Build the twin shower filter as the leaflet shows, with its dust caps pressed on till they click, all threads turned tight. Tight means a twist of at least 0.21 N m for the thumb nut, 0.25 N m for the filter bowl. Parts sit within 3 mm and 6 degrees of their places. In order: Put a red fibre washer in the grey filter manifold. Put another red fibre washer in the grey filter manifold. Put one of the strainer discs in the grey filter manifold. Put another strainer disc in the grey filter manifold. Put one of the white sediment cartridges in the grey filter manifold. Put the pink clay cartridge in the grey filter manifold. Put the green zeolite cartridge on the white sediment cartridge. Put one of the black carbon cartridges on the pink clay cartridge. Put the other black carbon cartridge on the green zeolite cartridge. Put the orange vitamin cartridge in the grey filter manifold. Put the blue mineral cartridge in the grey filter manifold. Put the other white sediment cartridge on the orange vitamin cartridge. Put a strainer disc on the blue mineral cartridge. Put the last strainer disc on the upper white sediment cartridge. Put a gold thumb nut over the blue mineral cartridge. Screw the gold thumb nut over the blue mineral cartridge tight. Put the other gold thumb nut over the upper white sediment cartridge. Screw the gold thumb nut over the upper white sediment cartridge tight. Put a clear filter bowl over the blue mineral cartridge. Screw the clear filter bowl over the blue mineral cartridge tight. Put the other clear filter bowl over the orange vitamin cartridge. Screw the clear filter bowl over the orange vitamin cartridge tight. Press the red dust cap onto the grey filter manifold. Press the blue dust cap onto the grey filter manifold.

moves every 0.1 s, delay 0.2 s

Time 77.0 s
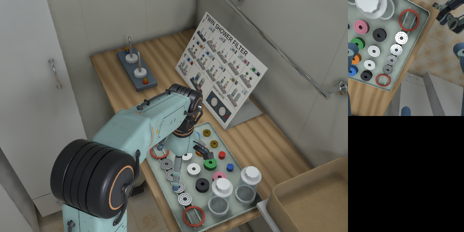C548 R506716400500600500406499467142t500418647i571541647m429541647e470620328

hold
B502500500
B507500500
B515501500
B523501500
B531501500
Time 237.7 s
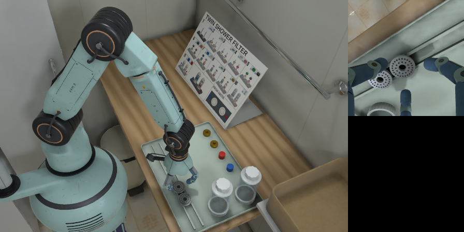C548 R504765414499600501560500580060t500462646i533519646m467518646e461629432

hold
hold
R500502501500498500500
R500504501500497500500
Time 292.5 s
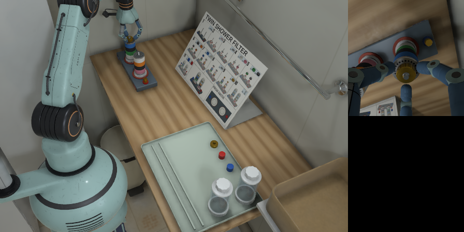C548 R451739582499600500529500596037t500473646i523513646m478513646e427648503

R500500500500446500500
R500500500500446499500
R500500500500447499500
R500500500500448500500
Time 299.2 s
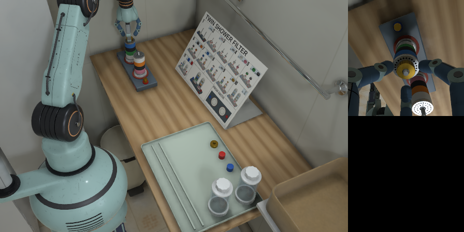C548 R452736581499600500591501459042t500471646i526514647m475515647e427646502

R521485458500480500500
R522488457499477500500
R521493460499477500500
R522497462499477500500
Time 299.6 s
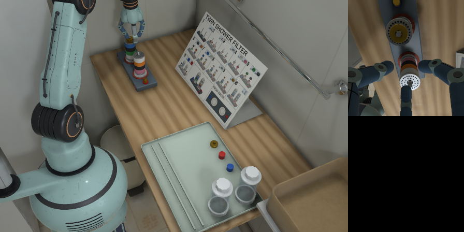C548 R459729567499600500597501477042t500471646i526514647m475515647e428636491

R522501464499476499500
R522504466499476499500
R522507469499477500500
R522510471499477500500
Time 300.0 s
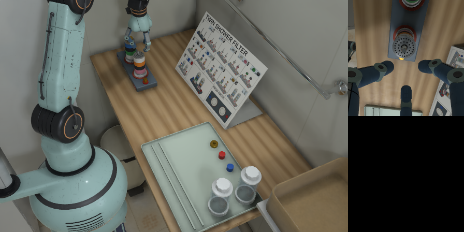C548 R468728550499600500599501513042t500471646i526514647m475515647e429630481

R521511472500476500500
R520512473500476500500
R521513474499476499500
R521513475499476499500
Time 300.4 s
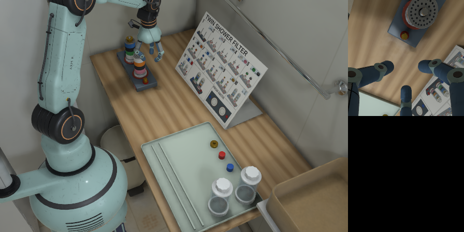C548 R478731537499600500589501546042t500471646i526514647m475515647e431628476

R520514475500477500500
R520514476500477500500
R520514476499476499500
R520513476500476499500
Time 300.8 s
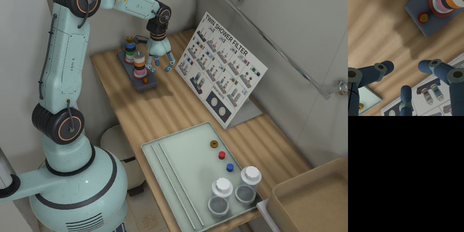C548 R488738524499600500564500577042t500471646i526514647m475515647e437628474

R520513475500476500500
R520514475499477500500
R521514475499477499500
R521513475500476499500
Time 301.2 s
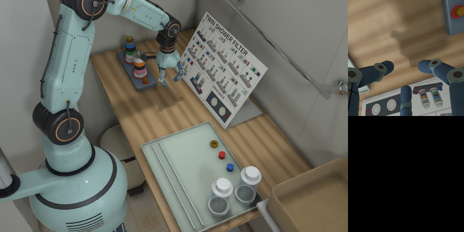C548 R497744514500600500532500595042t500471646i526514647m475515647e442629473

R521512475500476500500
R521512474500476500500
R521513474500477500500
R522512473499477499500
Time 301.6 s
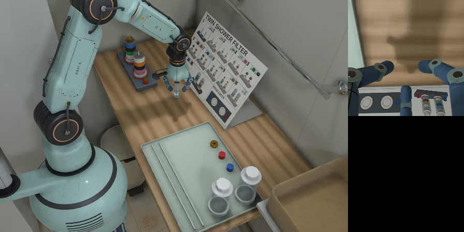C548 R505749504500600500502500600042t500471646i526514647m475515647e447630471

R523512471499476499500
R524512470500476500500
R524512469500477500500
R525512467499476499500
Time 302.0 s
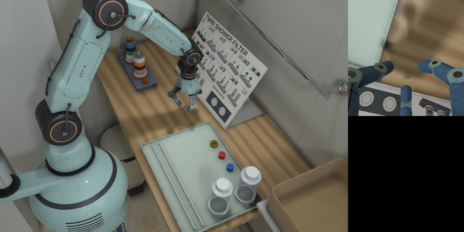C548 R515754493500600500466500594042t500471646i526514647m475515647e455633468

R526512465499477499500
R528512463500477500500
R528511463500479500500
R525509466499484499500
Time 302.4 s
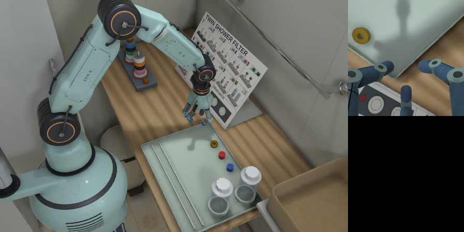C548 R528760476500600500433500574042t500471646i526514647m475515647e468639462

R520508473499489499500
R513506482
R507504489
hold
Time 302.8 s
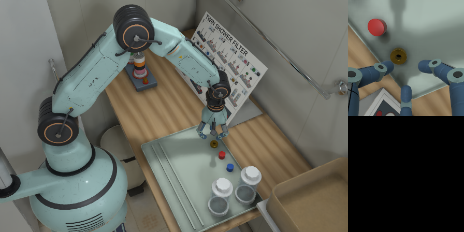C548 R538764464500600500419500558042t500471646i526514647m475515647e474642457

hold
R500500500
hold
R500503500
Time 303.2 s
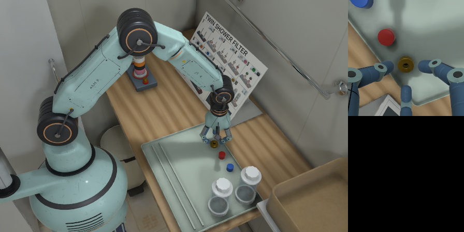C548 R540765461500600500418500558042t500471646i526514647m475515647e476643456

R500508501
R500512501
R500513500
R500512500
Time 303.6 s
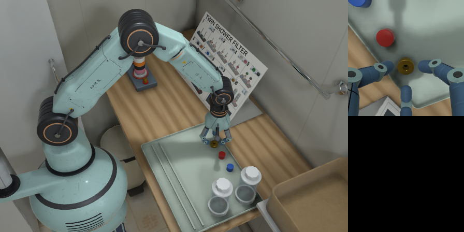C548 R540768461500600500418500558042t500471646i526514647m475515647e477645456

R500511500
R500508500
hold
hold
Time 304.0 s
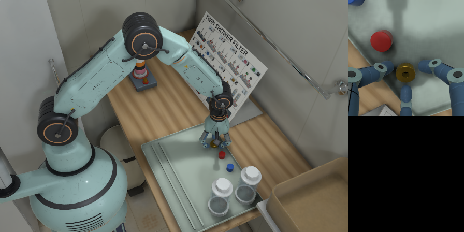C548 R540773461500600500418500558042t500471646i526514647m475515647e479647456

hold
Rt500504501i495497500m505497500
hold
Rt500505500i495497500
Rt500506500i495497500m505497500
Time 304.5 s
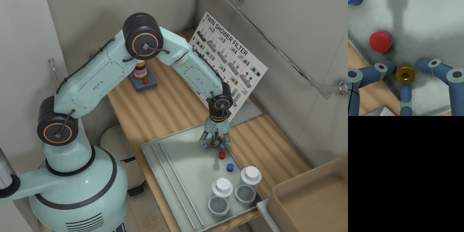C548 R540773461500600500418500558036t500474647i523513647m478513647e479647456

Rt500506500i495497500m505497500
Rt500506500i495497500
Rt500502499i497499499m502499499
Rt500508496i490495495m509494495
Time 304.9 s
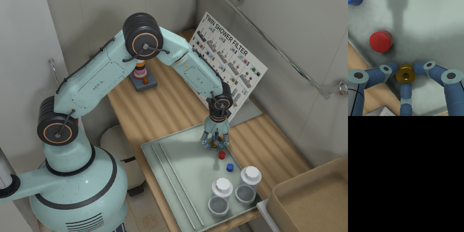C548 R540773461500600500418500558027t500478647i519510647m481511647e479647456

Rt500514493i483490490m517490490
Rt500517491i479488487m521487487
Rt500516492i480488488m521488488
hold
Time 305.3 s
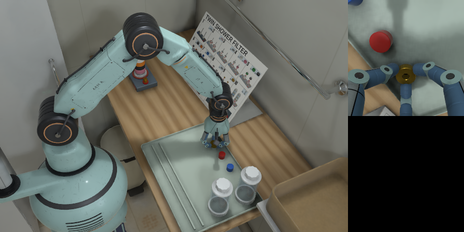C548 R540773461500600500418500558024t500480646i517510646m482510646e479647456

hold
R500494500
R499487502
R492485510500499500500
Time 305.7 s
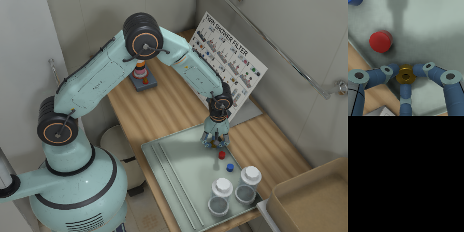C548 R540773461500600500418500558024t500480646i516510646m482510646e479647456

R484485520500497500500
R477483531500493500500
R471481538500490501500i482487489m521490489
R468480540500487501500
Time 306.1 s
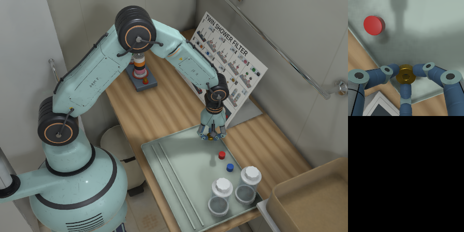C548 R535766467501600500416501555024t500480646i516510646m482510646e474643458

R467480541501485501500
R468481540501485500500
R468480541500484500500
R467480542500483501500
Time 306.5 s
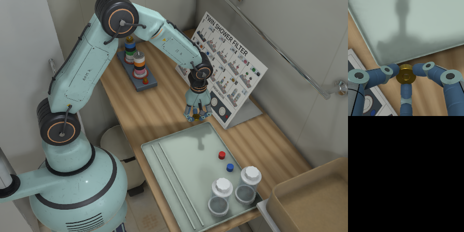C548 R521758485500600500407500537024t500480646i517510646m483511646e462636465

R467481542500482501500
R468481541501481501500
R468481541501481501500
R469481541500482501500
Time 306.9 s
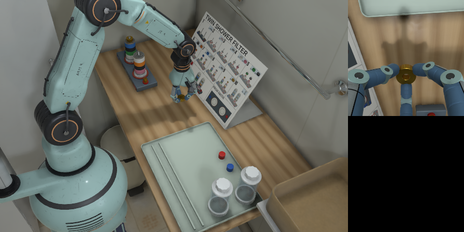C548 R504748505500600500400500508024t500480646i517510646m483511646e446630471

R469481542500482500500
R468481542501482500500
R468482541501483501500
R469482541500484501500
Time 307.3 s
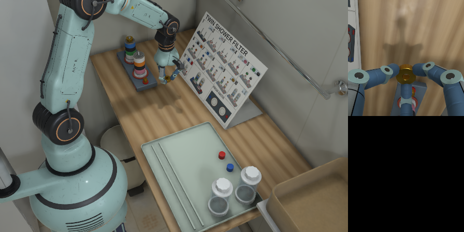C548 R492741521500600500401500483024t500480646i517510646m483511646e439628473

R469482542500484501500
R469482541501485501500
R468483541501487501500
R471485537500490500500
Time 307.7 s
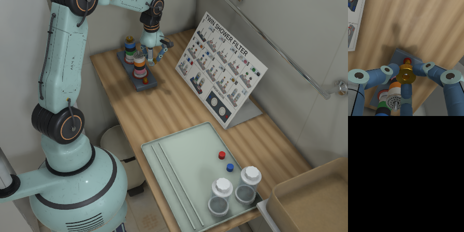C548 R476732541500600500410499457024t500480646i517510646m483511646e431629478

R475488532500492500500
R482492524501495501500
R489495515m520488488
R495498507
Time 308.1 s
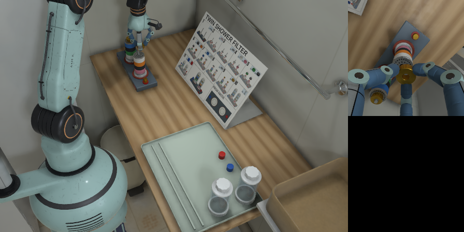C548 R465727554500600499416499446024t500480646i517510646m483511646e428630482

R498500502
hold
hold
R500505500
R500511500
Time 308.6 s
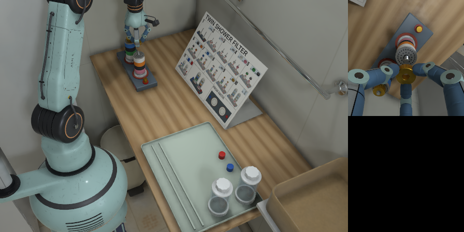C548 R463726557499600500416499446024t500480646i517510646m483510646e428631484

R500515500
R500516500
R500515499
R500512500
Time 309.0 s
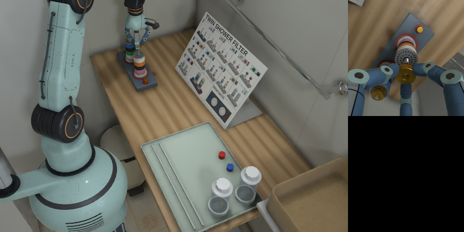C548 R463730557499600500416499446024t500480646i517510646m483510646e428632485

R500511500
R499510500
R499509500
R500507500
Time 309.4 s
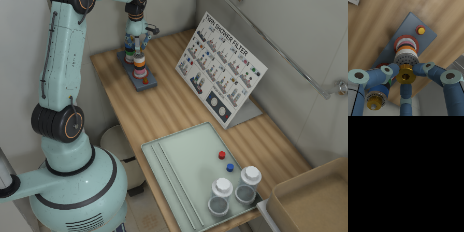C548 R463736556499600500416499446024t500480646i517510646m483510646e429634487

R500504500
hold
hold
R500501500500522500500
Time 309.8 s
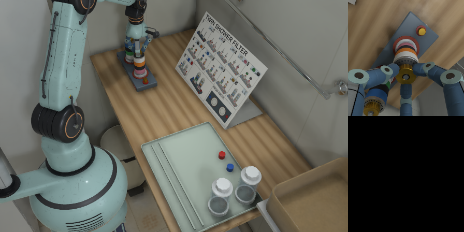C548 R463739556499600500416499446024t500480646i517510646m483510646e429634488

R500501500500544500500
R500501500499552500500
R500501500499553500500
R500501500500552500500
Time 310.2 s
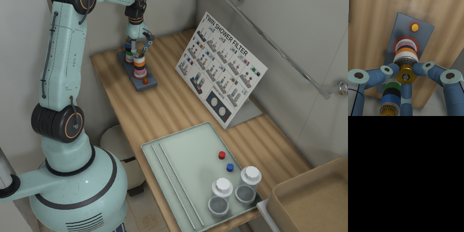C548 R463739556499600500400499495024t500480646i517509646m483511646e429634488

R500501500500552500500
R500501500500552500500
R500501500500552500500
R500501500500553501500
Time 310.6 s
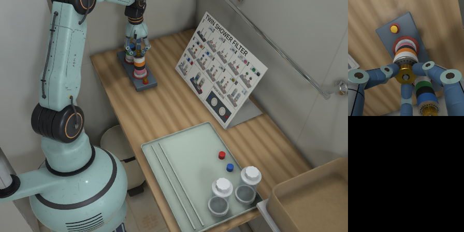C548 R463739556500600500426500567024t500480646i517509646m483511646e429634488

R500501500500553501500
R500500500500552500500
R500500500500552500500
R500501500500553500500
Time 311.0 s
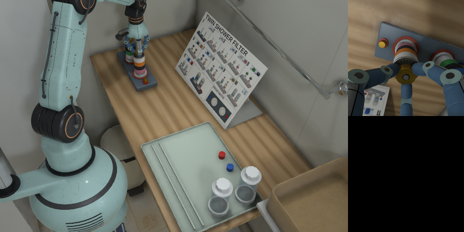C548 R463739556499600500495500600024t500480646i517509646m483511646e429634488

R500501500500553500500
R500500501500552500500i480490489m519487489
R500500501500552501500
R500500500500552501500
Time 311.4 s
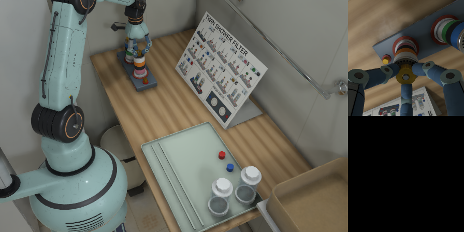C548 R463739556500600500561500580024t500480646i518509646m483511646e429634488

R500500500500553500500
R500500500500553500500
R500500500500552500500
R500500500500552500500
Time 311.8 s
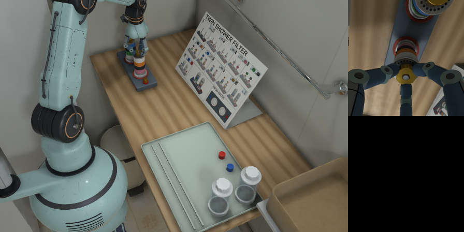C548 R463739556499600500600501503024t500480646i517510646m483510646e429634488

R500500500500552500500
R500500500500552500500
R500500500500552500500
R500500500500553500500
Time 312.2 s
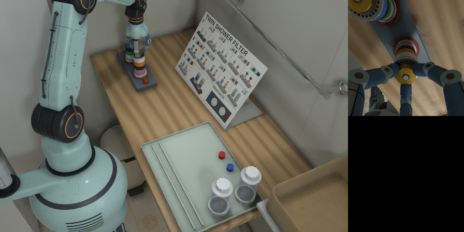C548 R463739556499600500580501439024t500480646i517510646m483510646e429634488

R500500500500553500500
R500500500500552500500
R500500500499549500500
R500500500499531500500
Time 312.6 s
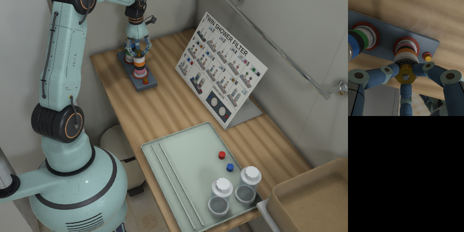C548 R463739556499600500513500401024t500480646i517510646m483510646e429634488

R500500500500511500500
hold
hold
Rt500508497i490494495m510494495
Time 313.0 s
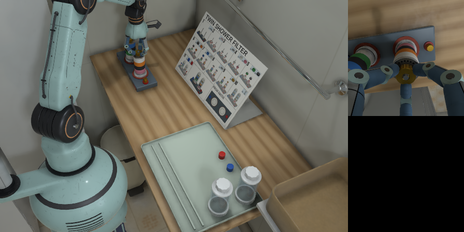C548 R463739556499600500476500403024t500480646i517510646m483510646e429634488

Rt500501500i499500500m501500500
Rt500498500i502501500m498501500
Rt500496500i503502500m497502500
Rt500496500i503502500m497502500
Rt500497500
Ri503501500
Rt500499500m499501500
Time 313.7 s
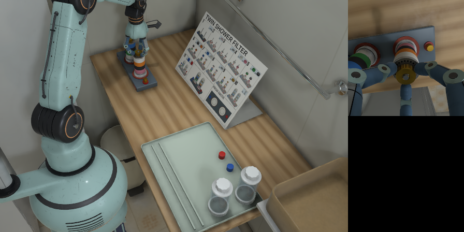C548 R463739556499600500476500403032t500476647i520512647m479512646e429634488

R500500500500488500500t500499500
R500500501500466500500
R500500501500451500500m499500500
R500500500500446500500
R500500500500444500500
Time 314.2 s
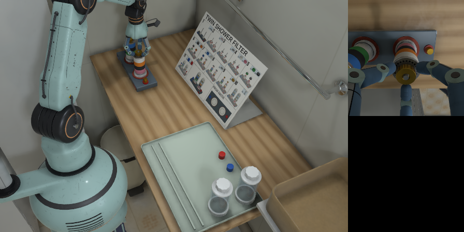C548 R463739557499600500499500400036t500474647i522513647m478513646e429635488

R500500500500444500500
R500500500500445500500
R500500500500445500500
R500500500500446500500
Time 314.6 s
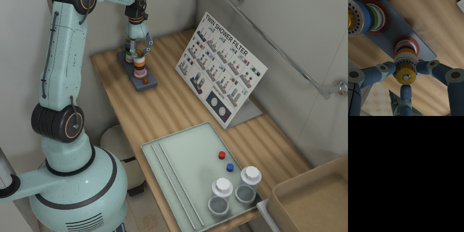C548 R463739557500600500580500440036t500474647i523513647m477513647e429635488

R500500500500446501500
R500500500500445501500
R500500500501445500500
R500500500501445500500
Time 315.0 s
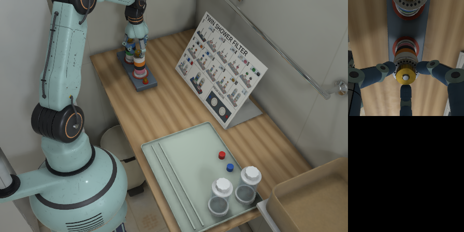C548 R463739557499600499600501507036t500474647i523513647m477513647e429635488

R500500500500445500500
R500500500500445500500
R500500500500445500500
R500500499500445500500
